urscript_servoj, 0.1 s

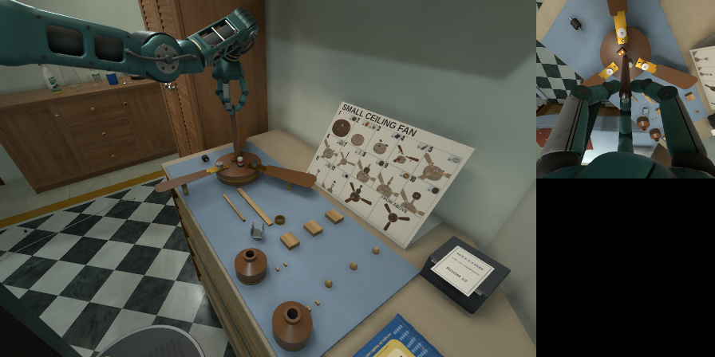R joints -18 64 41 41 -104 97, 610 243 276, 0 0 -100, 37 -93 0, 17, tips 0 -17 153, 14 8 153, -15 8 153. Torso joints 804. Base. Camera 277 -506 566, 43 69 -58, 84 -54 -2
servoj([-0.3079, 1.1231, 0.7127, 0.7227, -1.8184, 1.6922])
rq_move(226)
set_thumb([0.000, -0.017, 0.153])
set_index([0.014, 0.008, 0.153])
set_middle([-0.015, 0.008, 0.153])
set_torso([0.804])
set_base([0.000, 0.000, 0.0000])

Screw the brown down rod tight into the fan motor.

servoj([-0.3147, 0.9940, 0.9940, 0.6627, -1.7063, 2.0642])
rq_move(255)
set_thumb([0.000, -0.001, 0.144])
set_index([-0.003, -0.002, 0.141])
set_middle([0.005, -0.003, 0.141])
set_base([0.000, 0.000, -0.0003])
